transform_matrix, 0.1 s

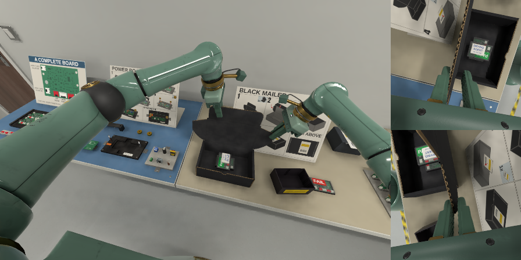R 582 -190 183, 0 42 -91, 100 -1 -1, 8. L 575 30 267, 14 -25 -96, -99 1 -15, 20. Base. Camera 114 18 633, 68 16 -72, 23 -97 0
right matrix: 0.013 1.000 -0.002 0.582 0.906 -0.011 0.423 -0.190 0.423 -0.007 -0.906 0.183; gripper: 0.008
left matrix: -0.044 -0.989 0.144 0.575 -0.969 0.007 -0.249 0.030 0.245 -0.150 -0.958 0.267; gripper: 0.020
base: 0.000 0.000 0.000

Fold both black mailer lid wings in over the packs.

right matrix: 0.015 1.000 -0.001 0.582 0.906 -0.013 0.422 -0.190 0.422 -0.007 -0.906 0.184; gripper: 0.002
left matrix: -0.045 -0.988 0.145 0.575 -0.966 0.006 -0.257 0.031 0.253 -0.152 -0.955 0.268; gripper: 0.003
